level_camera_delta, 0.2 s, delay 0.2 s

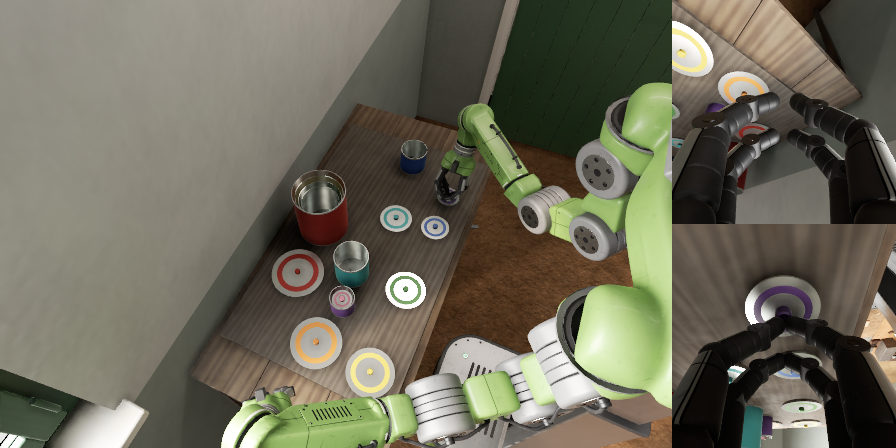R 271 1112 803, -21 93 -31, 83 0 -55, 0, tips 18 -6 146, 18 9 147, -18 5 146, -18 -5 145. L -183 923 169, -10 93 36, -96 0 -27, 8, tips 18 12 146, 18 -12 147, -18 -11 146, -18 11 146. Base. Camera 1167, -5 84 54, 100 6 0

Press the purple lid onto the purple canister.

R464449466500504500500t500513494i500478489m500483491r500517491 L500500500500500500501t500500500i500499500m500500500r500500500 B500500500
